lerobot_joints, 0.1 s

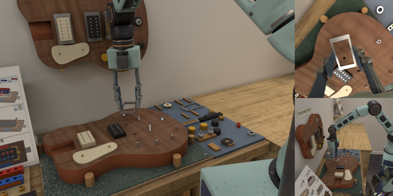R joints -38 39 -15 86 11 56 31, 525 260 119, 1 -1 -100, -19 -98 1, 48. Torso joints 392. Base. Camera -209 281 412, 93 -11 -36, -13 -99 -5
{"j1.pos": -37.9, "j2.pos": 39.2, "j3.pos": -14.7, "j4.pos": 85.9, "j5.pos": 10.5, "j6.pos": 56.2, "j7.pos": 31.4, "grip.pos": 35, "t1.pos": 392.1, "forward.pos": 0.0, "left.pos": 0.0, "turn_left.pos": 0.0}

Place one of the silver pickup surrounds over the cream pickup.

{"j1.pos": -41.8, "j2.pos": 38.0, "j3.pos": -12.6, "j4.pos": 87.7, "j5.pos": 9.3, "j6.pos": 55.4, "j7.pos": 30.9, "grip.pos": 30, "t1.pos": 392.1, "forward.pos": -0.1, "left.pos": -0.1, "turn_left.pos": 0.0}
